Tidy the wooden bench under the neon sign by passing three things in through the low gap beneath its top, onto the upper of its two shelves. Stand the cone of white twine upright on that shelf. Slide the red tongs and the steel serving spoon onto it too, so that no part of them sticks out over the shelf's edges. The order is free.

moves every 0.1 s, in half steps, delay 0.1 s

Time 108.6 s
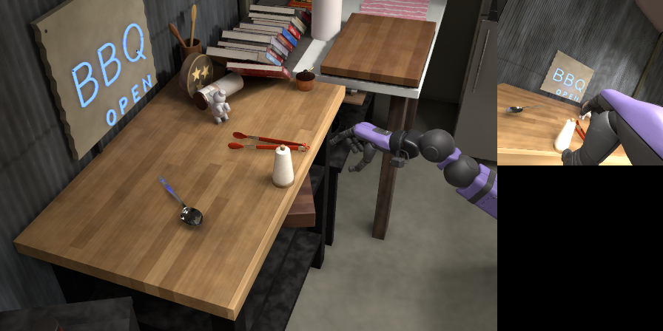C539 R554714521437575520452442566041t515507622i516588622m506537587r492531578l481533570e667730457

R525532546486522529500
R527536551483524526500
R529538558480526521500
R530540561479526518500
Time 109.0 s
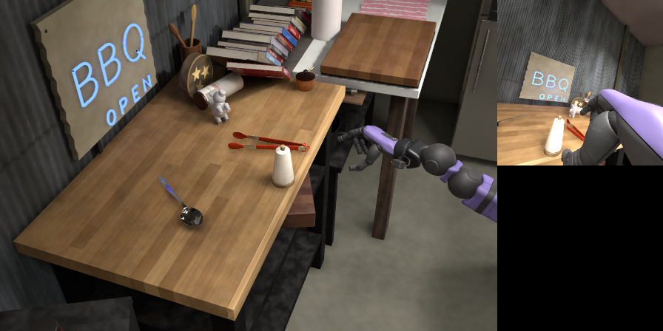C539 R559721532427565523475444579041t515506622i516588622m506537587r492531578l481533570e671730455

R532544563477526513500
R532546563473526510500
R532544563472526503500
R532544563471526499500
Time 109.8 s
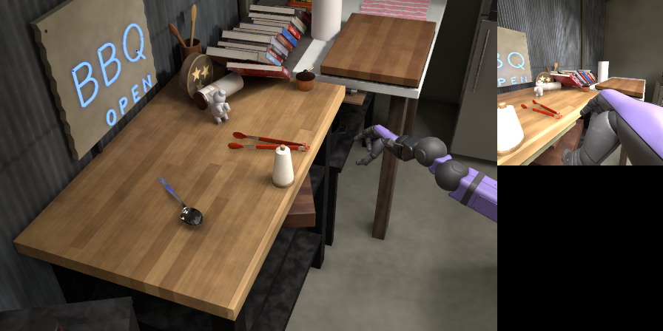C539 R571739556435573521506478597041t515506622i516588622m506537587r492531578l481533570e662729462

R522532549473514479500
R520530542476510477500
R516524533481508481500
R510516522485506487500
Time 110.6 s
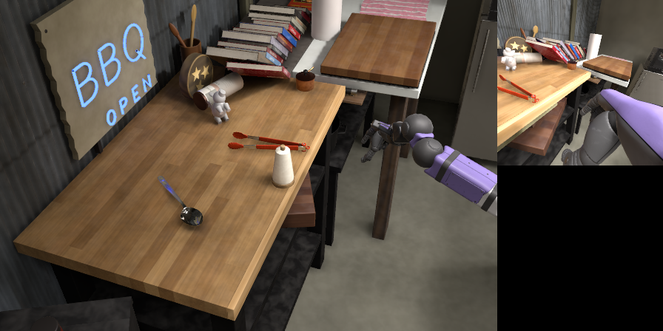C539 R576747566451587510513497599041t515506622i516588622m506537587r492531578l481533570e651725473

hold
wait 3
B502500500
B508500500
B519500500
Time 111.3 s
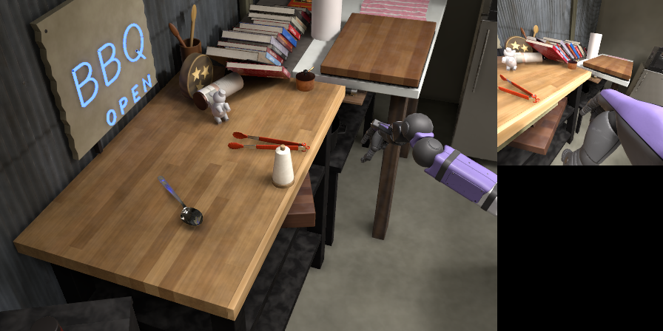C539 R576746566451586509513497599041t515506622i516588622m506537587r492531578l481533570e650725474

B532500500
B544500500
B554500500
B561500500
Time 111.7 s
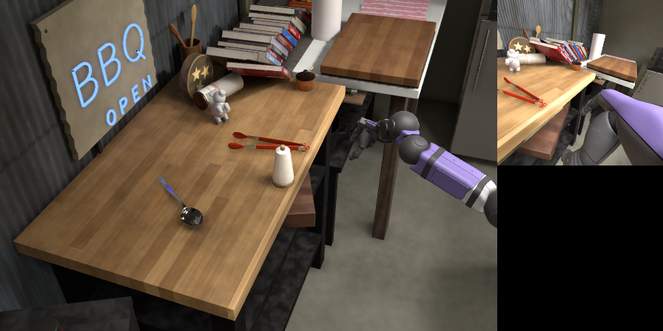C539 R563746571451586509513497599041t515506622i516588622m506537587r492531578l481533570e635725480

B566500499
B569500499
B571500500
B570500500
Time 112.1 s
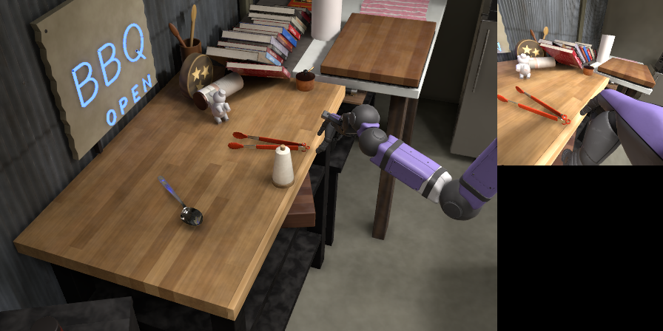C539 R538746582451586510513497599041t515506622i516588622m506537587r492531578l481533570e609725490

B566500500
B560500500
B552500500
B543500500
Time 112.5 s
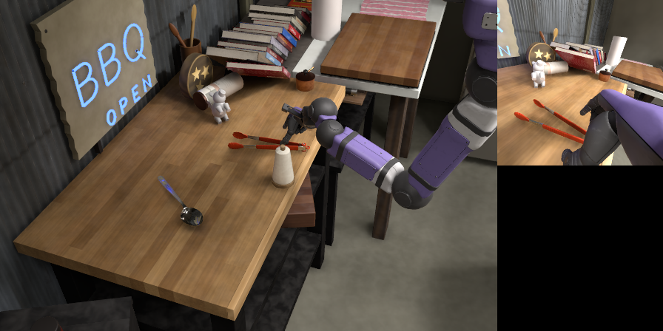C539 R514746591451586509513497599041t515506622i516588622m506537587r492531578l481533570e586725499

B533500500
R503502499 B521500500
B509500500
hold
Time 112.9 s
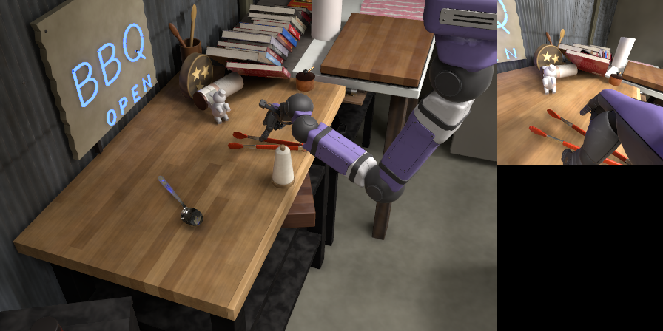C539 R502746596451586509513497599041t515506622i516588622m506537587r492531578l481533570e577725503

hold
hold
hold
hold
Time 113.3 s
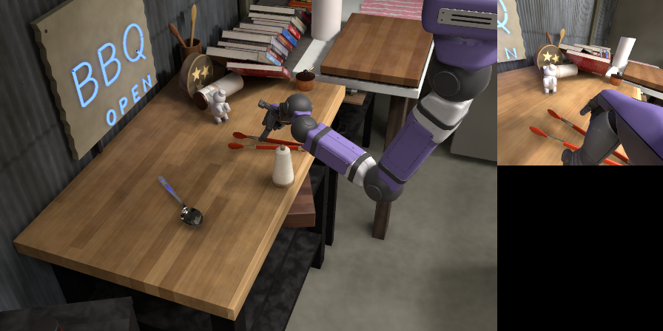C539 R503746596451586509513497599041t515506622i516588622m506537587r492531578l481533570e577725502

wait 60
R499504502499502496500
R500510506499504489500
R497518509499506483500
R499524510499510478500
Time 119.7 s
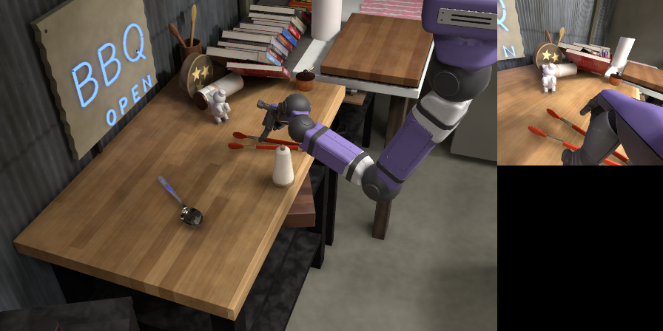C539 R503748596455589510515496599041t515506622i516588622m506537587r492531578l481533570e573723504

R499526510497510476500
R499526510497510476500
R500528506497506482500
R499532502499504489500
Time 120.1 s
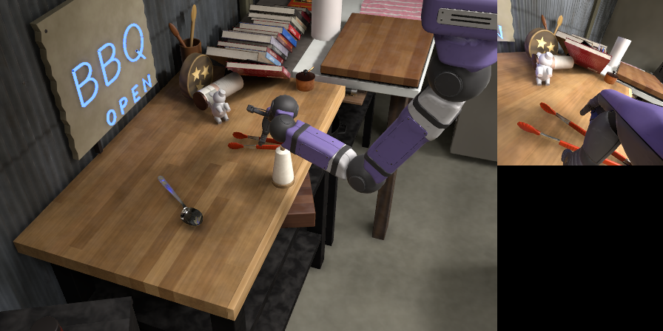C539 R503753598470595511521495598041t515506622i516588622m506537587r492531578l481533570e564719508

R502532501
R500530500
R500528500
R500526500
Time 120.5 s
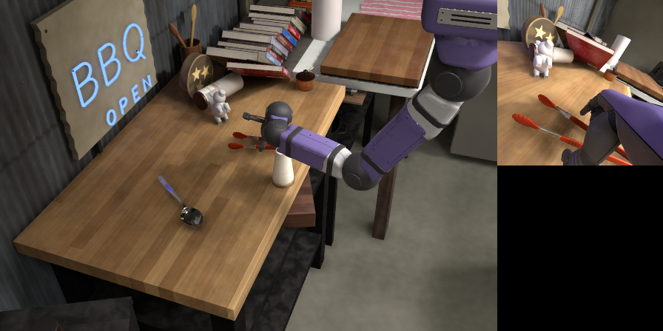C539 R503760598473596511522495597041t515506622i516588622m506537587r492531578l481533570e565719508

R500516500
hold
hold
hold
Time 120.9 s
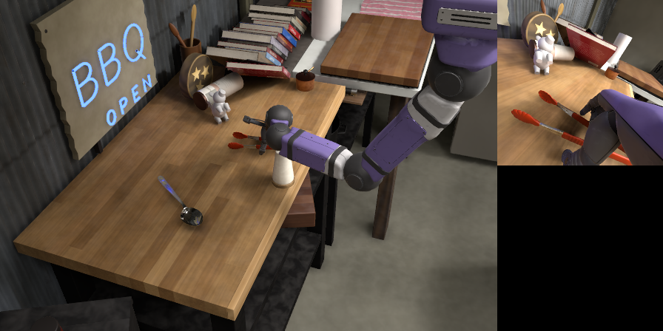C539 R503761599472596511522495598041t515506622i516588622m506537587r492531578l481533570e565719508

hold
R503504499t500502500i500493501
R503500499t500510500i500483501
Rt500512500i500482500
Ri499489500
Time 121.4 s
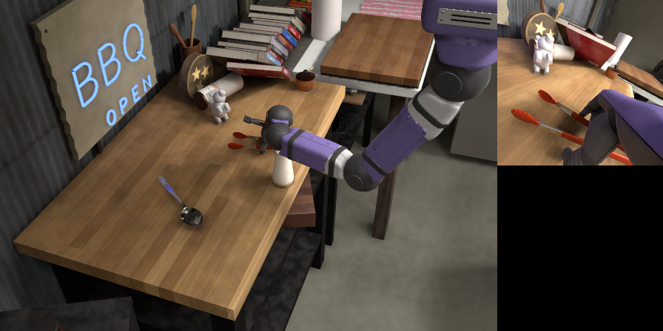C539 R503761599473596511522495598027t515514622i515574623m506537587r492531578l481533570e565719508

Ri500508500
Rt500495500i500497500m500500499
R500500500t500499500i501490499m500499497r500499497l501499498
Rt500508499i501480498m500498496r500499496l502499496
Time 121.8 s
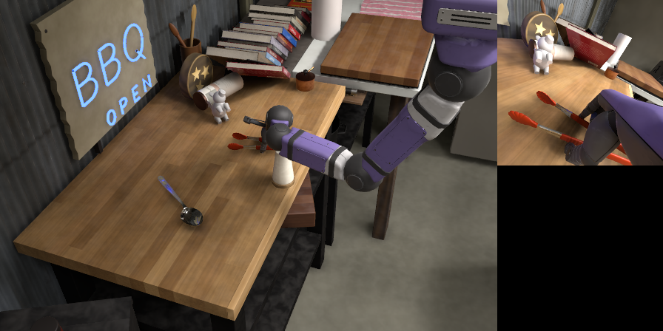C539 R503761599473596511522495597025t515514622i515571623m506536586r492531578l482532570e565719507

Rm500498496r500499496
Rt500512498m500498496r500499496l502500496
Rt501513497i501491498m500498496r500499496l501499496
Rt501514497i501491498m501499496r500499496l501499496
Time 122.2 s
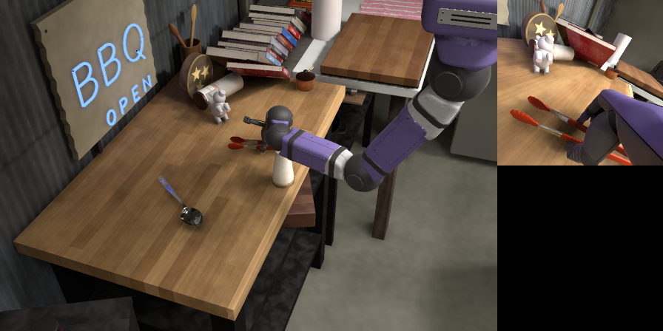C539 R503762598473596511522495597011t515521621i516560622m506534581r492530573l483531564e565719507

Ri501490498m501499496r500499496l501499496
Ri502490498m500499496r500499496l501500496
Rt501510498i502491497m500499496r500499496
R500496500t501511498m500499496r500499496l500500498
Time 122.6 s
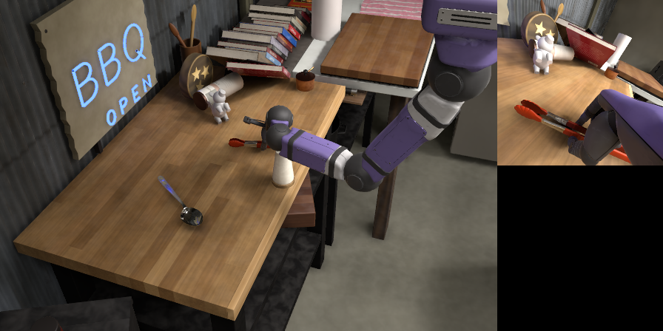C539 R503761598473596511522495597002t516526621i517555621m507532576r492529568l484531559e565719507

R500488500t501507499i501494498m500500496r500500496l500500498
R500478500t501508499l500500499
R502466501t501508498i500493498m500500497
R504458499m500500498r500501497
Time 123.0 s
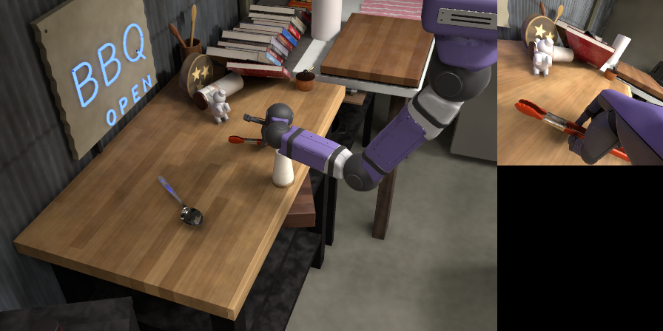C539 R504758598473596511522495597000t516529621i517555621m507532571r492528565l483531557e564719508

R514452496t501505499i501494498
R520450492t501502499i500497499m500501501r499501499l501500502
R521458492t501501500i500499500m500501504r499501501l501500504
R515470494t500501500m500501506r499500503l500500505
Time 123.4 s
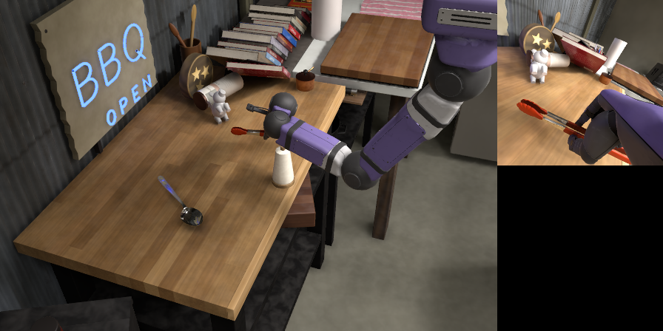C539 R507748597472595511522495597003t516526622i517556621m507533572r492529566l483531558e563718508

R509484497t500502500m500501507r500500504l500501506
Ri500497499m500501506r500500504l500501506
Rt500503499m500501505r500501504l500501505
Rm500501504r500501503l500501504
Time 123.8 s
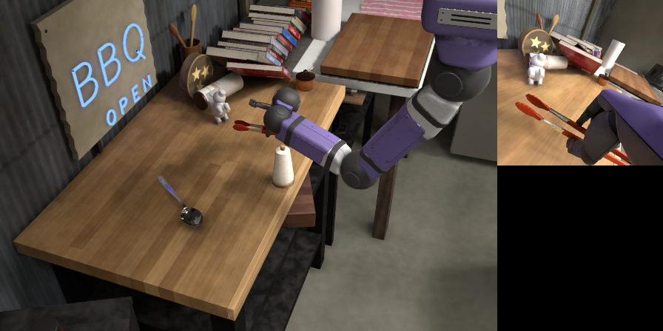C539 R508746597473595511522495598008t516523622i516557621m507534580r492530572l482531564e563718508

Rm500501503r500501502l500501503
Rt500506499l500500503 B497500500
Rt500510498i501494498m499500500r500500499l501500501 B491500500
Rt500512497i501493498m500499497r500499496l501500498 B487500500
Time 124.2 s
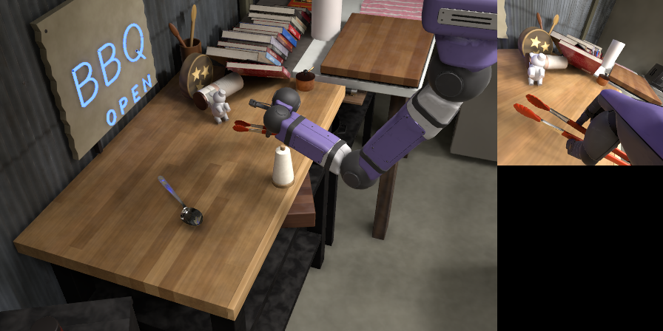C539 R509746596473595511522495597008t516523622i516558621m507535582r492531574l482531567e564718508

Rt501514497i502491498m500498496l501500496 B490500500
Rt501513497i501490497m500499496r500499496l501500496
Rt501510497i501490497m500499496r500499496l501500496
Rt501506499i501493498m500499496r500499496l501500496
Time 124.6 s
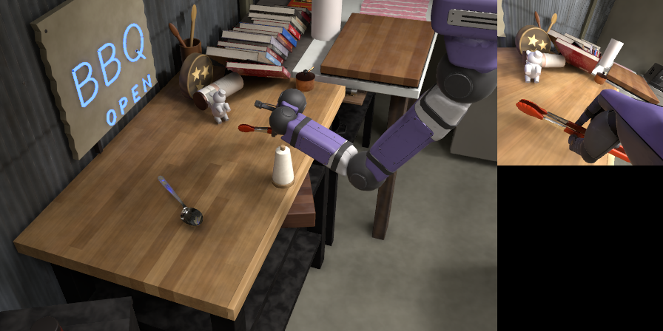C539 R512746595473595511522495597000t516530621i517554620m506533578r492530570l483531562e567718507

Rt501503499i501496499m500499496r500499496
Rt501502500i500498500m500500498r499500498l501500500
Rt500502500i500499500m500501502r499501501l501500503
Rt500502499m500501504r499501503l500500505
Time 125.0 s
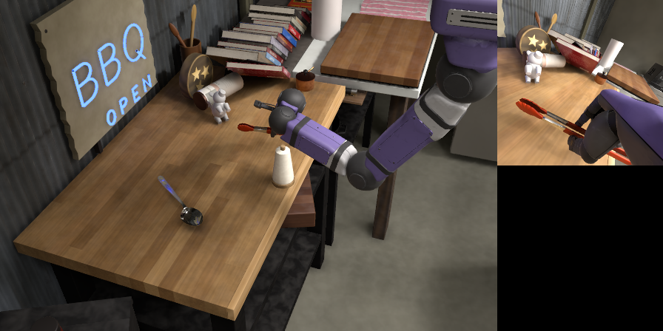C539 R512746595473596511522495597002t516526622i517555621m507533575r492529568l483531560e567718507

Ri500498499m500501505r500501504l500500505
Rt500503499m500501505r500501503l500500505
Rm500501504r500500503
R501498498502500501500m500501503l500501503
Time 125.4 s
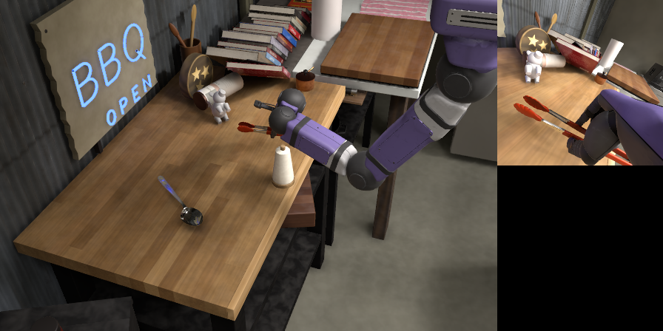C539 R512746595473596511522495597007t515523622i517556621m507534581r492530573l482531566e567718507

R502494494506498502500m500501503r500500502l500501503
R506488489511494504500t500505499i500497499
R508478482522490505500
R513472475529486508500
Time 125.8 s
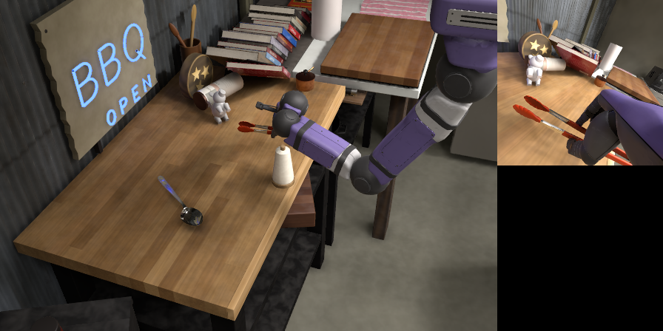C539 R512744594470594518518487597009t515523623i516558621m507535584r492530575l482532568e571721503

R515466467533484509500t501506499i501495499m500501501r499500500
R518462464535482509500t501511498i501492498m500500499r500500498l501500500
R517458461535480508500t502514497i502490498m500498496r500499496l501500497
R518458458534478507500t501510498i501493498l502499496
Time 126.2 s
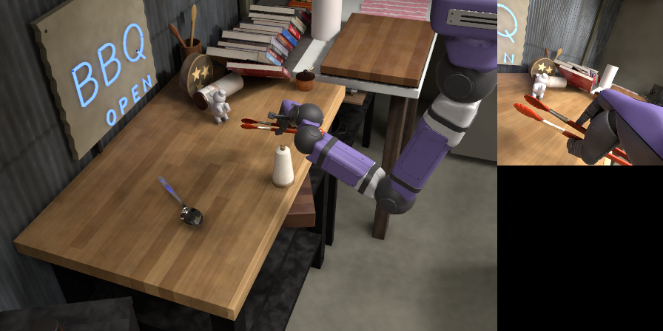C539 R516736587462586535508465593003t515526622i517555621m507535583r492530574l482532567e587728491

R519458456534478507500t501506498i500496499m500498496r500499496l501499496
R520460452534476507500t501503499i500498499m500500497r500500497l501500498
R521462448532474504500t500503499m500501499l500501501
R523462442530474504500t500503499i500497499m500501501r500501500
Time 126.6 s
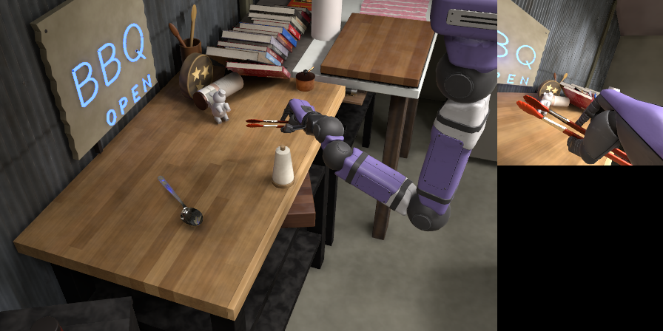C539 R519728578452575546494445583005t516525622i517556621m507534579r492530571l483531563e605730480

R523462436528472503500t500505499m500501503r500501502l500500503
R525468430527470502500t501512497i501492498m500500502r500500501
R527474425525468502500t502516496i502489497m500499497r500499496l501500498
R526488416523466499500l502500496
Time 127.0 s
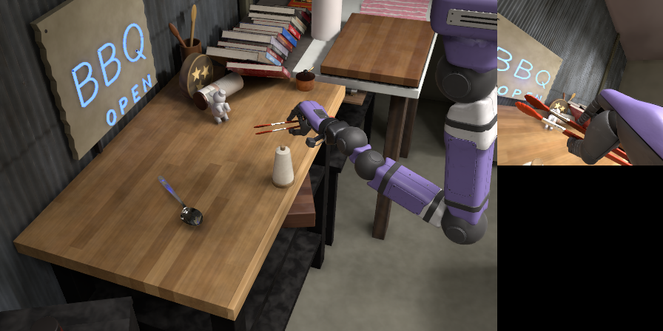C539 R524720565442565549480430568001t516528622i517554621m507534580r492530572l482531565e621727466

R523506411520464498500t501507498i501494498m500499496
R520528408516464497500t500503499i500498499m500499496r500499496l501500497
R512548407511466497500t500502500i500499500m500500498r499500497l501500500
R505564409507466498500t500502499m500500501r499500500l500500502
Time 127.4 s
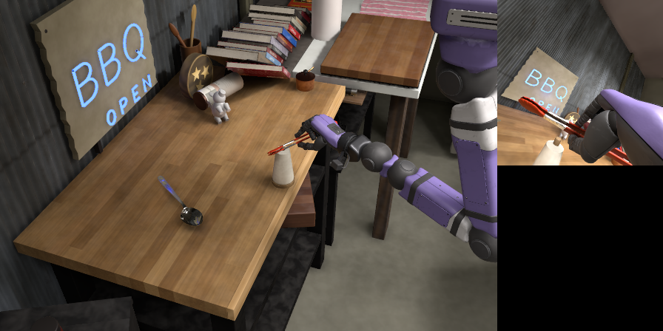C539 R529725546432561542464423553001t516527622i517555621m507533575r492529568l483531560e626721447

R499576415505466497500t500503499i501497499m500501504r499501502l500500504
R495580418503466497500t500503499m500501505r500501503l500501505
R493584420501466496500i500497499m500501504r500501503l500501504
R490584421499468496500m500501504r500501503l500501504
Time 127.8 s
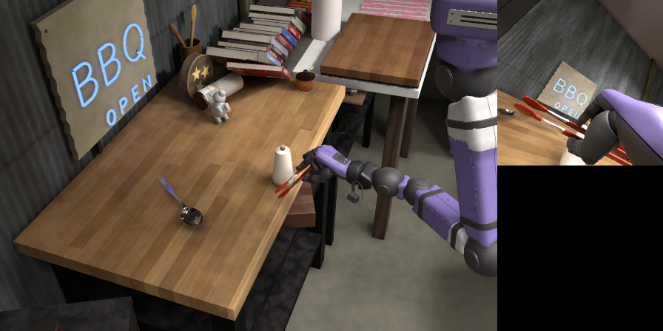C539 R528740528426561527451423540006t516524622i517555621m507534580r492530572l482531564e615718437

R489586425500468494500t500505499m500501503
R489586431499468491500m500501503r500500502l501500503
R490584442497470491500t500505499
R490576453497474491500i500498499
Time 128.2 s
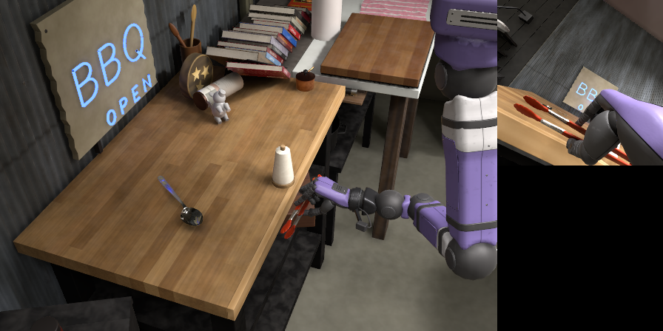C539 R526757513425565511440425530007t515523623i517555621m507535584r492531575l482531567e608720439

R492558468498480493500l500501502
R494538481500488494500m500501501r499500500
R496518492499494496500t501510498i501494499
R499506497t501515496i501490497m500499498r500499497l501500498
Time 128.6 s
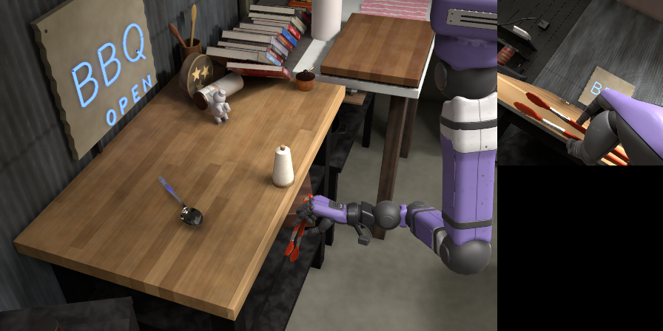C539 R525766508426568504435428524008t515523623i516558621m507536585r491531576l482532569e609722443

Rt501517495i502488496m500498496r500499496l502499496
Rt501512497i502491497m500498496r500499496
Rt500505499i500496499m500499496r500499496l501500496
R500504500t500502500i500498500m500499496r500499496l501500497
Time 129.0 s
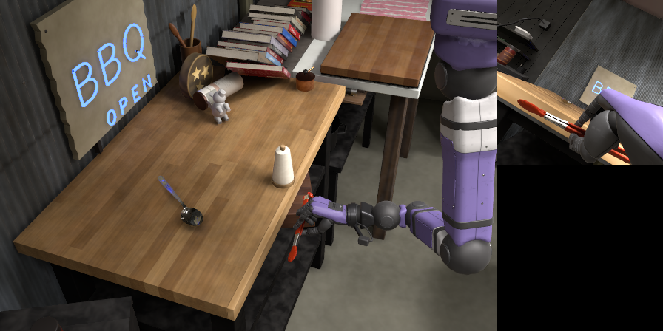C539 R525766508427568503435428524000t516530621i517553620m507534580r492530573l483531564e609722443

R500512500t500501500e500512500
R500524500t500502499i500497499m500500499r500500498l500500501e498526499
R500534500t500503499m500501502r500501501l500501503e499538497
R500542500t500504499m500501504r500501502l500501504e500542500
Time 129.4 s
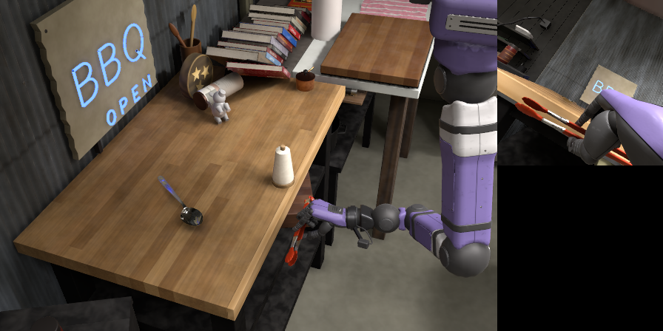C539 R525771508427568503435428524005t515524622i517555621m507533578r492529571l483531563e609726443

R500552500m500501504r500501502l500501504e499546504
R499554502t500505499m500501503r500501502l500500504e499546504
R500550500i500497499m500501503e499546502
R500544500r500500501e498544499
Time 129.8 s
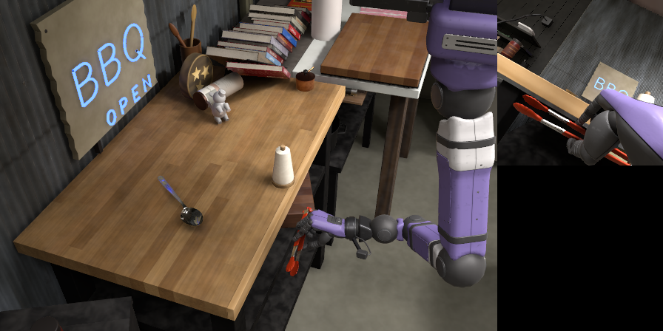C539 R525781508427568503435428524007t515523623i517556621m507535583r492531574l482531567e609736444

R500542500t501505499e499544497
R500544500i501496499r500500501l500501502e498544499
R500546500t501507499i501495499l501501501e500544500
R500542500t501510498i501494499m500500499r500500498l501500500e498544499
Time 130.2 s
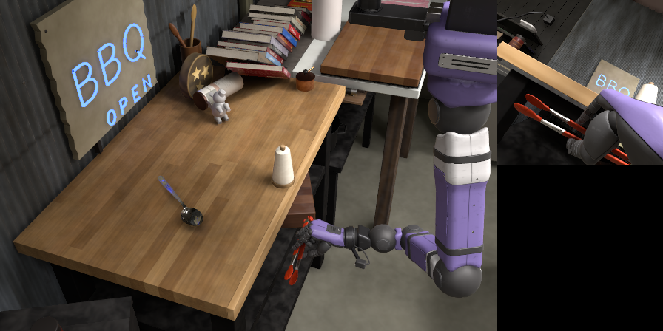C539 R525790508427568503435428524008t515523623i517557621m507535584r492531576l482532568e608745444

R500542500t501509498m500499497r500499496l501500498e500544500
R500542500l501500497e499542497
R500544500e500542500
R500540500t500506499l501500500e501542498
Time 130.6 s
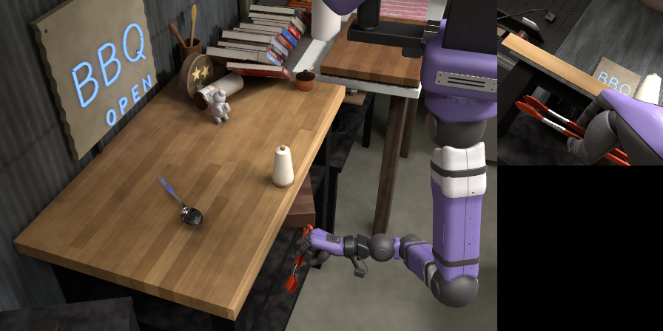C539 R525799508427568503435428524004t516525622i517555621m507534581r492530573l483531565e608753444

R500540500t500505499i500497499e501544498
R501544498m500500501r499500500e499544497
R500544500t500505499l500500502e500544500
R500542500m500501502r500500501e500544500
